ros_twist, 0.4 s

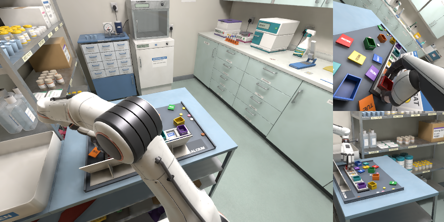R 516 228 51, -16 -2 -99, 0 -100 2, 48, tips 22 32 177, 34 102 178, 9 101 178, -14 61 79, -32 59 72. Base. Camera 21 128 632, 72 -27 -64, -34 -94 0

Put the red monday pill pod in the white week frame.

twist: {linear: {x: 0.010, y: 0.007, z: 0.051}, angular: {x: 0.01, y: -0.02, z: 0.02}}
gripper: {position: 0.065}
thumb: {thumb_x: 0.000, thumb_y: -0.023, thumb_z: 0.000}
index: {index_x: 0.001, index_y: 0.023, index_z: -0.002}
middle: {middle_x: 0.000, middle_y: 0.019, middle_z: 0.000}
ring: {ring_x: -0.002, ring_y: -0.008, ring_z: 0.023}
little: {little_x: 0.002, little_y: -0.003, little_z: 0.010}
cmd_vel: {linear: {x: 0.000, y: 0.000}, angular: {z: 0.000}}
